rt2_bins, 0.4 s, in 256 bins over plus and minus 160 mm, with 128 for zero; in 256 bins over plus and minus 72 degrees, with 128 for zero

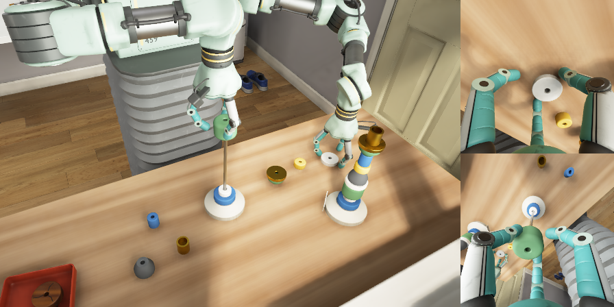R 467 -14 274, 0 0 -100, -99 -15 0, 47, tips 0 -36 147, 21 12 144, -30 18 147. L 457 390 16, 0 0 -100, 99 -15 0, 69, tips 0 48 147, 35 -20 147, -35 -20 147. Camera 991 -264 724, -65 35 -68, 46 89 2

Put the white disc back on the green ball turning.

0 128 128 97 134 125 128 197 128 128 128 128 128 128 128 128 128 128 128 128 128 128 128 166 128 122 127 122 131 126 133 131 126
